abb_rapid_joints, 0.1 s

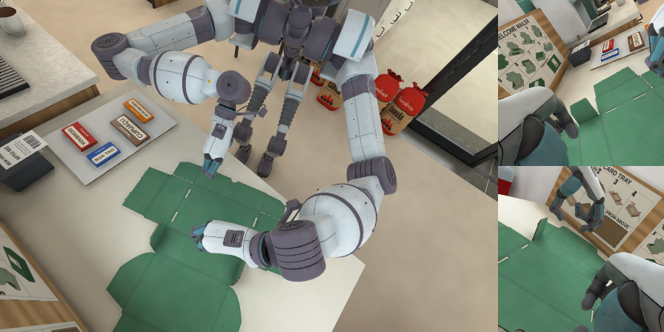R joints 111 44 -71 134 39 -99 80, 662 -73 67, 18 0 -98, 98 -2 18, 12, tips 24 35 133, 26 82 135, 8 54 93. L joints 111 25 -51 72 92 -82 -41, 885 31 113, 3 -9 -100, -14 99 -9, 30, tips 24 -23 136, 24 -93 138, 9 -54 93. Torso joints 268. Base. Camera 1017 53 740, -52 -4 -85, -33 93 16
T_ROB_R: MoveAbsJ [110.6,43.9,-71.1,134.4,38.7,-98.7,79.7], vmax, fine, tool0;
T_ROB_R: g_MoveTo 12.1;
T_ROB_R: Set_thumb [24.3,35.3,132.9];
T_ROB_R: Set_index [26.0,81.5,135.1];
T_ROB_R: Set_middle [8.5,54.2,93.4];
T_ROB_L: MoveAbsJ [110.5,24.6,-50.5,72.3,92.1,-82.5,-40.8], vmax, fine, tool0;
T_ROB_L: g_MoveTo 30.3;
T_ROB_L: Set_thumb [23.8,-23.2,136.4];
T_ROB_L: Set_index [24.0,-93.5,138.0];
T_ROB_L: Set_middle [8.5,-54.3,93.1];
Set_torso [268.2];
Set_base [0.0,0.0,0.0];

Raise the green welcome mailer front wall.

T_ROB_R: MoveAbsJ [109.4,41.8,-72.5,134.6,36.4,-99.9,81.3], vmax, fine, tool0;
T_ROB_R: g_MoveTo 11.6;
T_ROB_R: Set_thumb [24.7,35.6,133.0];
T_ROB_R: Set_index [25.9,81.6,135.0];
T_ROB_R: Set_middle [8.5,54.2,93.8];
T_ROB_L: MoveAbsJ [111.8,21.8,-52.8,72.0,91.8,-85.6,-42.3], vmax, fine, tool0;
T_ROB_L: g_MoveTo 42.4;
T_ROB_L: Set_thumb [20.6,-13.6,150.8];
T_ROB_L: Set_index [21.5,-102.0,152.2];
T_ROB_L: Set_middle [8.5,-54.3,93.4];
Set_base [0.1,0.1,0.0];
